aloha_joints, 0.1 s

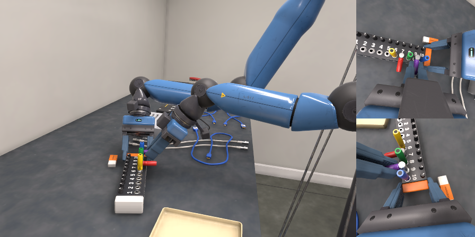R joints 33 18 76 35 -100 82, 515 -355 26, 21 53 -82, 93 -37 0, 60. L joints -57 31 61 -18 -60 42, 490 -300 63, 52 -30 -80, -36 -92 11, 12. Torso joints 692. Camera 733 334 375, -43 -85 -30, -90 43 6
[-0.986, 0.544, 1.068, -0.310, -1.045, 0.728, 0.12, 0.584, 0.316, 1.324, 0.604, -1.745, 1.436, 0.64, 0.692]

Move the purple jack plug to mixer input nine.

[-0.978, 0.579, 0.993, -0.291, -1.036, 0.721, 0.00, 0.573, 0.315, 1.295, 0.593, -1.717, 1.428, 0.51, 0.691]
